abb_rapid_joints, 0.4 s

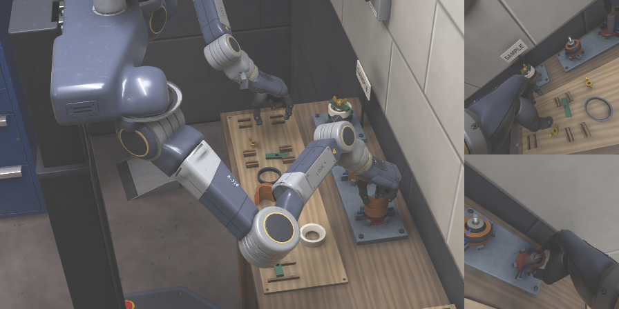R joints 39 60 -88 89 30 -68 57, 568 -133 76, 0 2 -100, 100 -3 0, 24, tips 16 20 124, 16 73 125, 6 45 63, -10 43 56, -22 42 51. L joints 52 88 -122 131 27 -72 105, 381 168 110, 1 -3 -100, -99 -11 -1, 36, tips 15 -12 124, 15 -82 126, 6 -44 74, -10 -41 66, -21 -39 60. Torso joints 608. Base. Camera 112 -1357 1299, 8 76 -64, 99 -14 -5
T_ROB_R: MoveAbsJ [38.7,59.8,-88.0,88.9,30.1,-68.1,56.8], vmax, fine, tool0;
T_ROB_R: g_MoveTo 23.7;
T_ROB_R: Set_thumb [15.9,20.0,124.1];
T_ROB_R: Set_index [15.8,72.8,125.5];
T_ROB_R: Set_middle [6.4,44.6,62.9];
T_ROB_R: Set_ring [-10.2,42.9,56.0];
T_ROB_R: Set_little [-21.9,41.7,50.6];
T_ROB_L: MoveAbsJ [51.9,88.5,-121.6,131.1,26.9,-71.7,105.3], vmax, fine, tool0;
T_ROB_L: g_MoveTo 36.0;
T_ROB_L: Set_thumb [14.8,-11.7,124.2];
T_ROB_L: Set_index [15.3,-81.8,125.6];
T_ROB_L: Set_middle [6.5,-43.6,73.9];
T_ROB_L: Set_ring [-9.8,-40.6,65.8];
T_ROB_L: Set_little [-21.4,-39.0,59.7];
Set_torso [607.7];
Set_base [0.0,0.0,0.0];

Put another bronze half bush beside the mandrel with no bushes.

T_ROB_R: MoveAbsJ [38.7,58.9,-88.8,88.3,29.1,-67.2,57.1], vmax, fine, tool0;
T_ROB_R: g_MoveTo 8.9;
T_ROB_R: Set_thumb [18.9,50.5,114.4];
T_ROB_R: Set_index [19.2,42.1,115.5];
T_ROB_R: Set_middle [6.4,44.1,63.6];
T_ROB_R: Set_ring [-10.6,42.4,55.7];
T_ROB_R: Set_little [-21.5,41.7,50.5];
T_ROB_L: MoveAbsJ [24.2,73.8,-116.4,125.9,26.1,-93.7,117.7], vmax, fine, tool0;
T_ROB_L: g_MoveTo 35.9;
T_ROB_L: Set_thumb [14.9,-11.4,124.2];
T_ROB_L: Set_index [14.5,-81.9,125.5];
T_ROB_L: Set_middle [5.7,-43.9,74.4];
T_ROB_L: Set_ring [-9.9,-40.6,65.9];
T_ROB_L: Set_little [-21.0,-39.0,59.0];
Set_base [-0.1,-0.1,0.0];
